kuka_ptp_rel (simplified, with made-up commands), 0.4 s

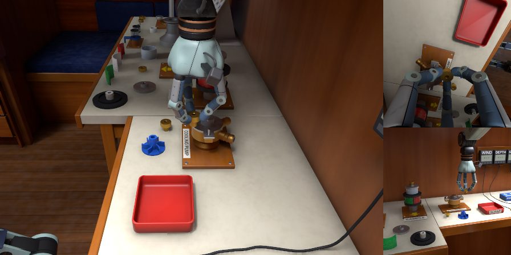R joints 8 28 77 1 65 -163, 548 -74 121, 0 0 -100, -90 43 0, 20, tips 0 -18 146, 15 9 146, -17 9 147. Torso joints 210. Camera 436 -530 410, 19 80 -56, 98 -22 2

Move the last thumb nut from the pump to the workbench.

PTP_REL {A1 1.71, A2 -3.13, A3 16.28, A4 0.47, A5 -12.97, A6 18.94}
GRIP(5.4)
SET_thumb({thumb_x 0.0, thumb_y 2.5, thumb_z -1.0})
SET_index({index_x -3.7, index_y -2.3, index_z -2.5})
SET_middle({middle_x 4.2, middle_y -2.8, middle_z -2.8})
